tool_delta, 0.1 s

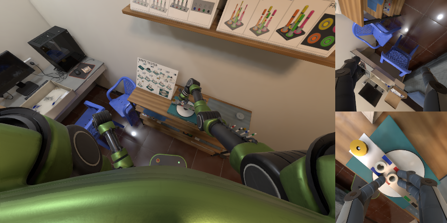R 134 869 508, 5 100 2, 89 -5 45, 25, tips 0 -21 145, 12 22 146, -12 20 146. L -435 766 268, -35 82 45, -12 44 -89, 126, tips 0 75 145, 12 -74 147, -12 -74 147. Base. Camera 989, 0 90 44, 100 0 0

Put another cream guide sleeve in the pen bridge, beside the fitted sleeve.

R500500500500500500513t500491501i500504500m500505501 L500500500i500500500m500500500 B500500500
